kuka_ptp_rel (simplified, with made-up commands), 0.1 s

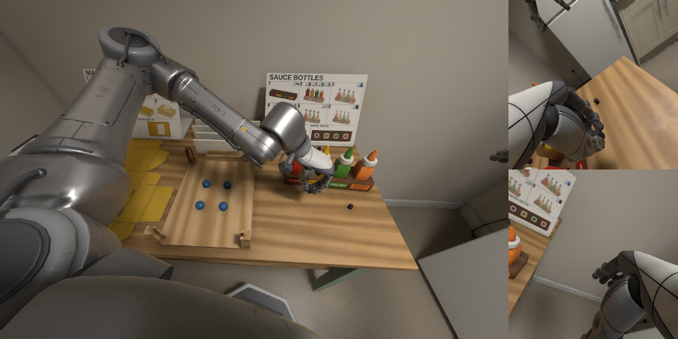R joints 54 105 -45 108 -87 59 -155, 538 -440 247, 0 0 -100, 100 0 0, 104, tips 9 -10 133, 25 112 135, 6 113 135, -11 113 131. L joints 93 50 -95 136 56 -40 48, 463 -37 116, 0 0 -100, -30 96 0, 5, tips 17 -39 134, 26 -63 136, 7 -58 134, -11 -46 60. Torso joints 696. Base. Camera 129 24 533, 62 22 -75, 33 -94 0

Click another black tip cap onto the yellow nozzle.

R: PTP_REL {A1 -0.11, A2 0.03, A3 -0.07, A4 0.05, A5 -0.04, A6 -0.18, A7 0.02}
L: PTP_REL {A1 1.84, A2 -0.42, A3 0.25, A4 -2.57, A5 3.26, A6 0.17, A7 -0.53}
L: GRIP(0.0)
L: SET_index({index_x -0.3, index_y 1.2, index_z -0.8})
SET_torso({t1 1.0})
